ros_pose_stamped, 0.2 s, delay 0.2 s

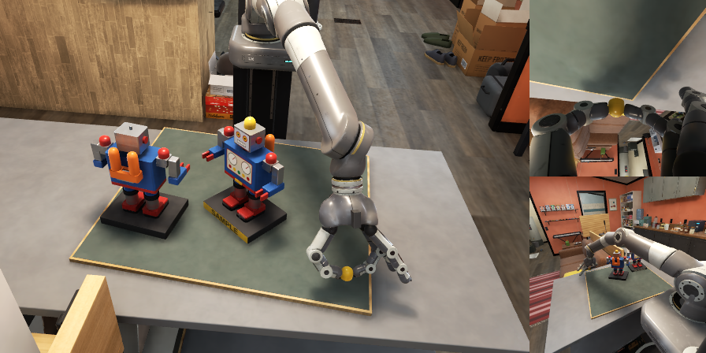R 906 222 63, 44 11 -89, -15 99 5, 21, tips 0 -25 158, 30 107 170, 0 19 160, -30 107 170. Base. Camera 1499 43 752, -80 -1 -60, -4 100 5
pose: {position: {x: 0.9061, y: 0.2220, z: 0.0630}, orientation: {x: -0.068, y: 0.970, z: 0.041, w: 0.231}}
gripper: {position: 0.0207}
thumb: {thumb_x: 0.0000, thumb_y: -0.0253, thumb_z: 0.1578}
index: {index_x: 0.0303, index_y: 0.1066, index_z: 0.1698}
middle: {middle_x: 0.0000, middle_y: 0.0187, middle_z: 0.1598}
ring: {ring_x: -0.0303, ring_y: 0.1071, ring_z: 0.1698}
base: {forward: 0.0000, left: 0.0000, turn_left: 0.000}

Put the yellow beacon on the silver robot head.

pose: {position: {x: 0.8789, y: 0.1435, z: 0.1357}, orientation: {x: -0.028, y: 0.972, z: 0.032, w: 0.233}}
gripper: {position: 0.0053}
thumb: {thumb_x: 0.0000, thumb_y: -0.0234, thumb_z: 0.1568}
index: {index_x: 0.0303, index_y: 0.1064, index_z: 0.1704}
middle: {middle_x: 0.0000, middle_y: 0.0143, middle_z: 0.1581}
ring: {ring_x: -0.0303, ring_y: 0.1066, ring_z: 0.1703}
